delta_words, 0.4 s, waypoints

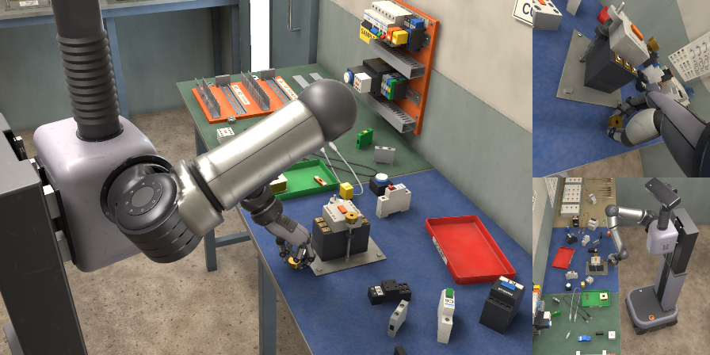R 54 770 854, 0 100 -2, 93 -1 -36, 18, tips 13 24 104, 20 54 105, 5 55 105, -8 36 47. Base. Camera 792, 0 55 83, 100 0 0

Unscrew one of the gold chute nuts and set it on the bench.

R left 1 down 6 tipaway 0 close 15t500510497i499494498m500495498r500500500 B500500500
